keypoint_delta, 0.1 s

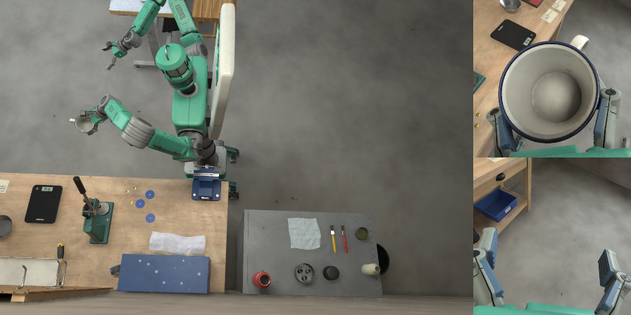R -683 1572 1184, -82 50 -26, -30 0 95, 116. L -678 1471 720, -74 65 -18, -49 -34 80, 82. Base. Camera 1865, 4 93 36, 100 -4 0

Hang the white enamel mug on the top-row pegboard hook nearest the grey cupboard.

R501499499500501501500500501 L510466468503500483504509521 B500500500
